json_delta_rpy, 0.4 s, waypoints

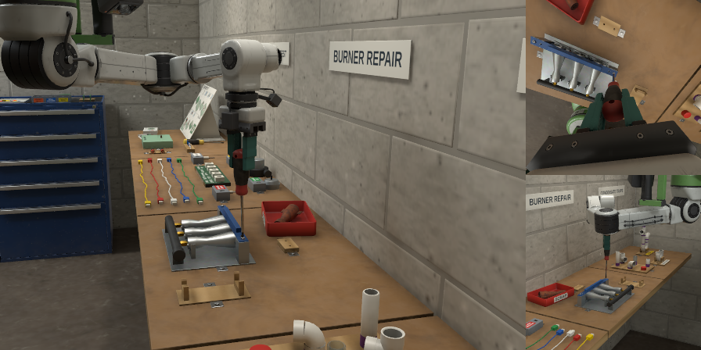R 720 -15 234, 0 0 -100, 54 -84 0, 31. Base. Camera 476 -1125 481, 25 94 -23, 97 -25 1

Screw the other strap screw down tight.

{"arm": {"position": {"x": 0.8, "y": 0.7, "z": -3.3}, "rotation": {"roll": -0.1, "pitch": 0.1, "yaw": -49.2}, "grip": 0.00}, "base": {"forward": -0.1, "left": 0.0, "turn_left": 0.0}}
